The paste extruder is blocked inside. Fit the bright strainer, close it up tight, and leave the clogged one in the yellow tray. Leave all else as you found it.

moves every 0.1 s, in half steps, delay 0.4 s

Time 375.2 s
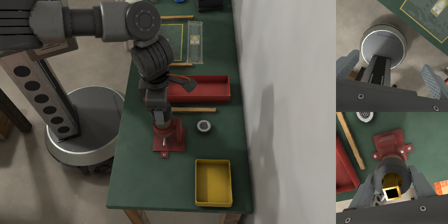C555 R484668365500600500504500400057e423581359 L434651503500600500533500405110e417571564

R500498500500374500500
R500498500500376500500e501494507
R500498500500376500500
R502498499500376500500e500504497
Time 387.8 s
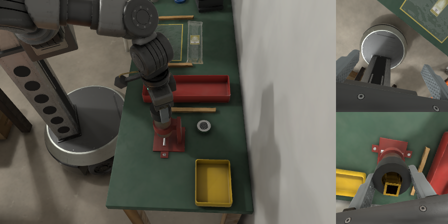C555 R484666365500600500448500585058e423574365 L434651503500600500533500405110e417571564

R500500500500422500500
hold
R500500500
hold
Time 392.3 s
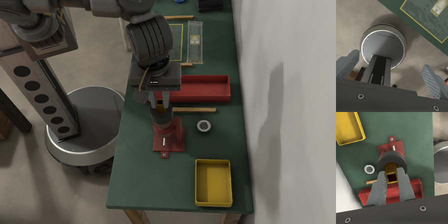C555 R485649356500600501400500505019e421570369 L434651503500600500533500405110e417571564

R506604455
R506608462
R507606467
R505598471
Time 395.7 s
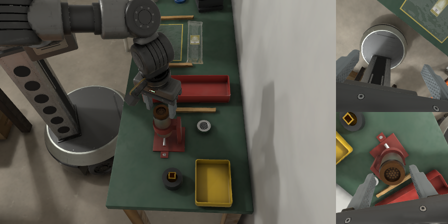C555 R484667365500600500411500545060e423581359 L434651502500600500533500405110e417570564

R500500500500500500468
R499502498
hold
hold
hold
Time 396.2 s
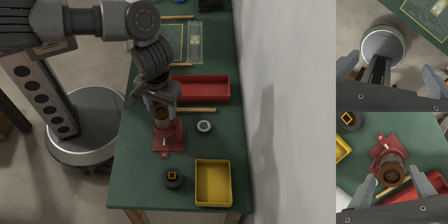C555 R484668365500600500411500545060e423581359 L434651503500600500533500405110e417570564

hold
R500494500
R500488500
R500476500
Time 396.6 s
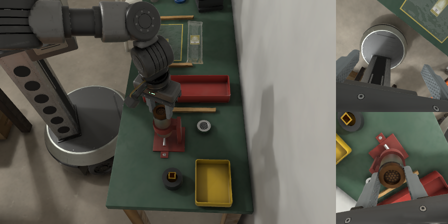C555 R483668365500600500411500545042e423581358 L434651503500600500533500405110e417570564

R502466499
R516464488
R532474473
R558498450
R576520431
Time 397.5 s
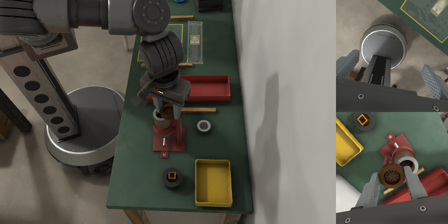C555 R493662357499600500411499545042e431579364 L434651503500600500533500405110e417570564

R574570432
R569566436
R555552447
R539536465
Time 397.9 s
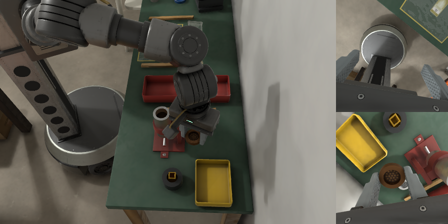C555 R509674342499600500411499545042e450590369 L434651503500600500533500405110e417570564

R518516484
hold
R500498500
hold
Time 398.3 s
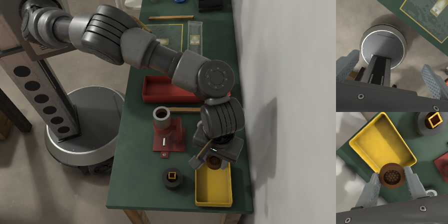C555 R519684333499600500411499545042e462603372 L434651502500600500533500405110e417570564

hold
R498512494
R493522488
R487542477
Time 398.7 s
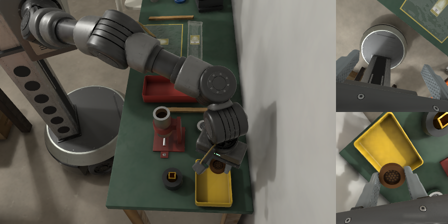C555 R521685331500600500411500545042e465607372 L434651503500600500533500405110e417570564

R486554473
R488560479
R493556488
R498546497
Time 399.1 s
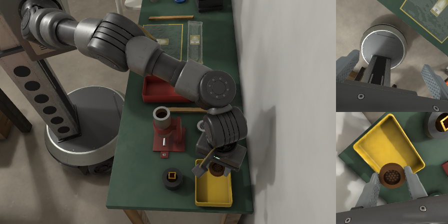C555 R520688330499600500411500545042e465608371 L434651503500600500533500405110e417570564

R498534501
R500520500
hold
hold
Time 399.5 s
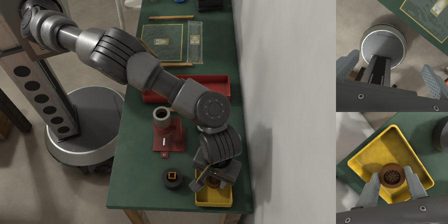C555 R518700326499600500411499545042e464615367 L434651503500600500533500405110e417570564

hold
R500502500500502500514
hold
hold
hold
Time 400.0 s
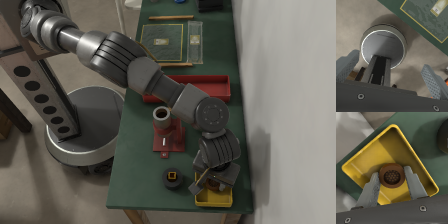C555 R518703326500600500411500545042e464617367 L434651503500600500533500405110e417570564

hold
R498496501
R498492501500500500510
R500478500
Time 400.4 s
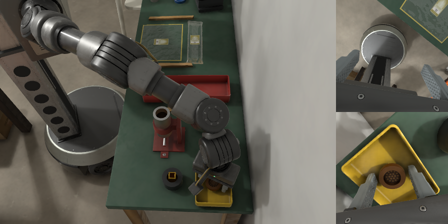C555 R518703326500600500411500546056e464617367 L434651503500600500533500405110e417570564

R499462506
R499438528e488456507
R496420554
R495408575
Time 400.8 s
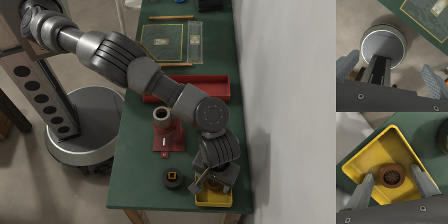C555 R518702326500600500411500546066e464616367 L434651503500600500533500405110e417570564

R490410586
R492414595
R493420599
R491438603
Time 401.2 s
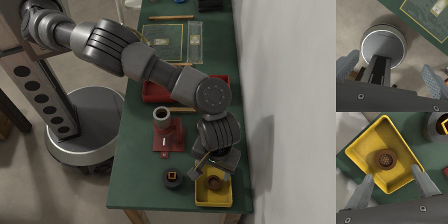C555 R518690333500600500411500546066e462608368 L434651502500600500533500405110e417571564

R491464606
R492512597
R495558582e502520483
R495598559e514548472
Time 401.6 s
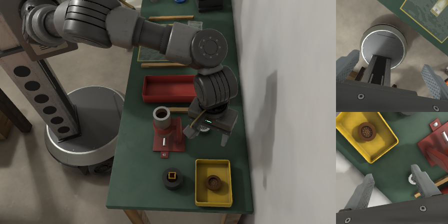C555 R517674351500600500411500546066e456592372 L434651503500600500533500405110e417571564

R497614542e520556474
R498610527
R499594518
R497572510
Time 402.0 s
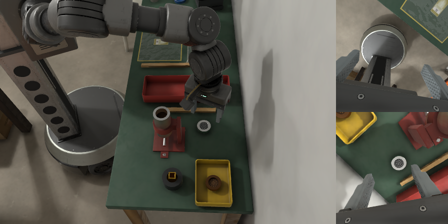C555 R515681370500600499411500546066e454591372 L434651503500600500533500405110e417570564

R498552504
R500528500
hold
hold
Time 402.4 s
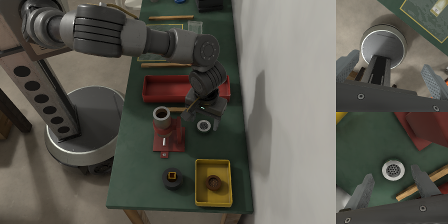C555 R515700374499600500411499546066e459600370 L434651503500600500533500405110e417570564

hold
hold
R500500503500498500462
hold
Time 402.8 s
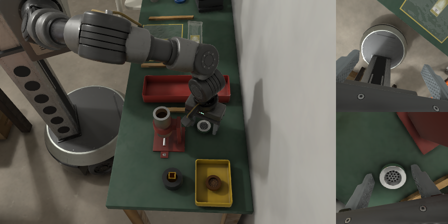C555 R515704374500600500411500546066e460602369 L434651503500600500533500405110e417570564

R500498503
hold
hold
hold
R501496502
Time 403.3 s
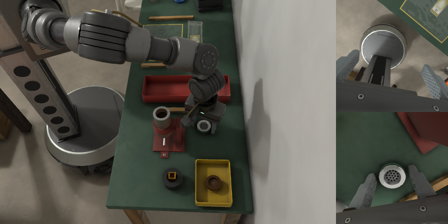C555 R515704374500600500411500545044e460602369 L434651503500600500533500405110e417570564

R501490502
R500476500
R497458500
R490428497
R484402495
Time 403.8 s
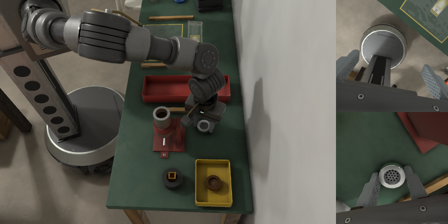C555 R515703374500600500411500545043e459602369 L434651503500600500533500405110e417570564

R477384493
R470380490
R462382487
R454388483e439446499
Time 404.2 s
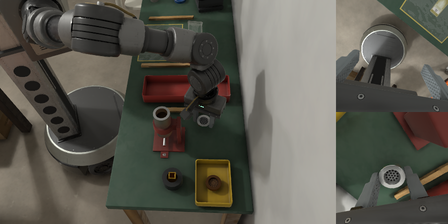C555 R514693374500600500411500545043e457597369 L434651503500600500533500405110e417570564

R435410475
R416438466
R401470460
R397490458
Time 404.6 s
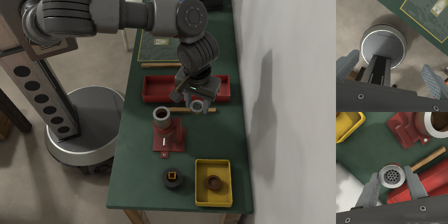C555 R507668371500600500411500545043e444582370 L434651503500600500533500405110e417571564

R416500466e423496466
R442500477e446488489
R471500489e472486504
R489500499e490492503
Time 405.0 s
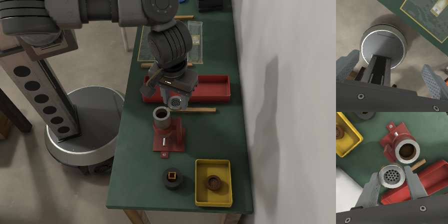C555 R489659364500600500411500545043e426579362 L434651503500600500533500405110e417571564

Re498498501
hold
hold
R505508509
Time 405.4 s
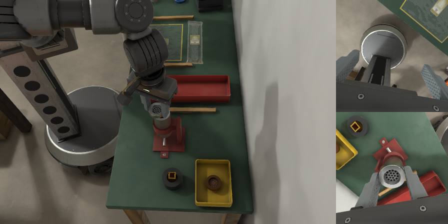C555 R481659361500600500411500545043e419577361 L434651503500600500533500405110e417571564

R509516518
R512522521
R510522520
R505520514
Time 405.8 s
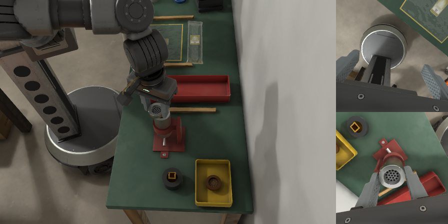C555 R481660361500600500411500545043e419577361 L434651502500600500533500405110e417571564

R502516506
R501514502
R500514500
R500514500
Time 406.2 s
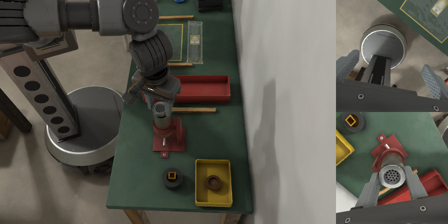C555 R483664365499600500411500545043e422579360 L434651503500600500533500405110e417571564

R498512501
hold
hold
hold
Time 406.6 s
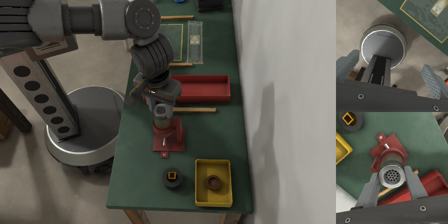C555 R484667365500600500411500545043e423580359 L434651503500600500533500405110e417571564

R500502500500500500517
hold
hold
hold
R500498500
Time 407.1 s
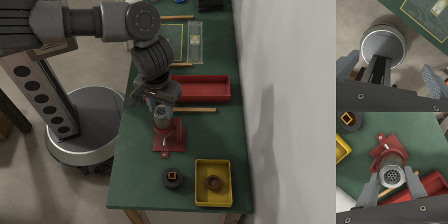C555 R484668365500600500411500545043e423581358 L434651503500600500533500405110e417571564

R500496500
R500486500500500500484
R500474500
R500466497
R501466492
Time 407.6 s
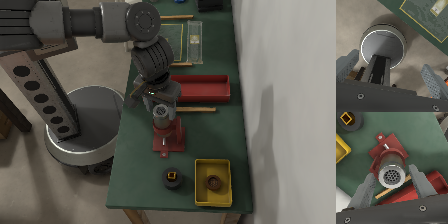C555 R484668365500600500411500545060e423581358 L434651503500600500533500405110e417571564

R505476474500494500500
R508490445500488500500
R512510425500482500500
R514532416500478500500
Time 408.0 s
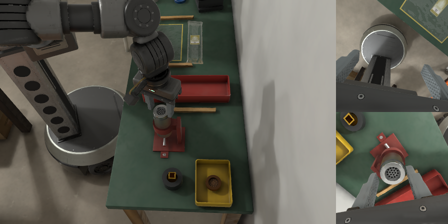C555 R484663365500600500411500545044e422578361 L434651503500600500533500405110e417571564

R514556416500474500500
R513578422500472500500
R512592427499472498500
R510600431499472498500
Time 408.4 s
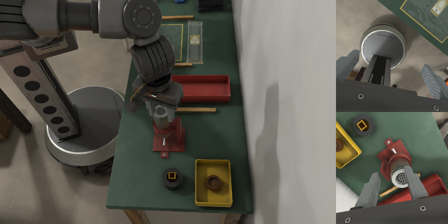C555 R486662354500600500407500537044e424579361 L434651503500600500533500405110e417571564

R509598440499474498500
R508592451499478498500
R506576468499486498500
R501558484
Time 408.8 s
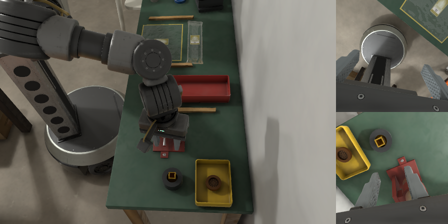C555 R488677339500600501402500520044e430589356 L434651503500600500533500405110e417571564

R500538497
hold
hold
R500498500
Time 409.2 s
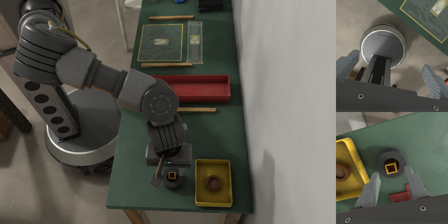C555 R489693330500600501400500507044e434597353 L434651502500600500533500405110e417571564

hold
R500500500500500500460
R500500500500500500460
R500500500500500500460
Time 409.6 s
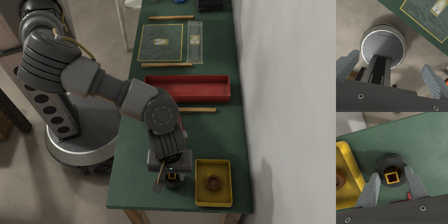C555 R489698330500600500400500507044e435600351 L434651503500600500533500405110e417571564

R500500500500500500460
R498500501500500500472
hold
hold
R500500500
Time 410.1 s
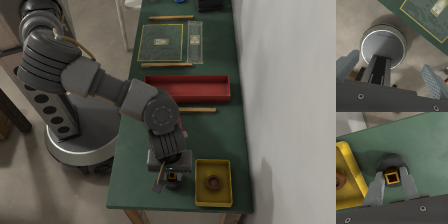C555 R489698330500600500400500507021e435600351 L434651503500600500533500405110e417571564

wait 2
R500498500
R500494500
R500488500
R500478500
R498468501
R500458503
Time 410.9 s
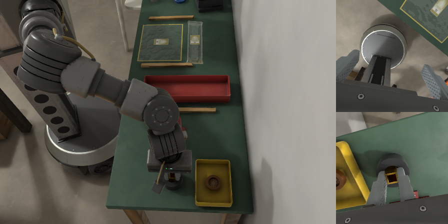C555 R489698330500600500400500507019e435600351 L434651503500600500533500405110e417571564

R499450506
R499424511
R496398518e484444528
R494380525
